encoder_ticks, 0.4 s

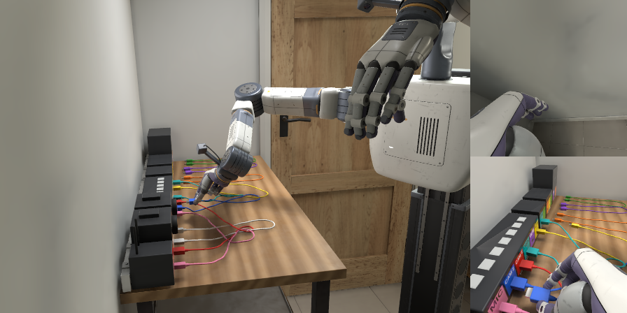R joints 94 68 -117 111 -132 104 6, 475 -500 70, 46 -35 -82, -60 -80 0, 6, tips 14 32 124, 15 62 126, 7 45 63, -10 43 56, -22 42 50. L joints 111 35 -72 85 76 -98 47, 601 170 433, 0 0 -100, -100 0 0, 96, tips 15 12 123, 21 -106 124, 4 -106 125, -13 -107 122, -28 -104 102. Torso joints 696. Base. Camera 1104 463 551, -61 -74 -29, -77 64 -2
3114,2820,715,3312,550,3227,2120,6,14,32,124,15,62,126,7,45,63,-10,43,56,-22,42,50,3316,2446,1233,3016,2918,934,2584,96,15,12,123,21,-106,124,4,-106,125,-13,-107,122,-28,-104,102,696,0,0,2048

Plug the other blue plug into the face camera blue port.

3072,2686,740,3233,571,3214,2135,0,17,46,120,18,46,121,7,46,62,-10,44,55,-22,42,50,3316,2447,1233,3017,2918,934,2585,96,15,12,123,21,-106,124,4,-106,125,-13,-107,122,-28,-104,102,696,0,0,2048
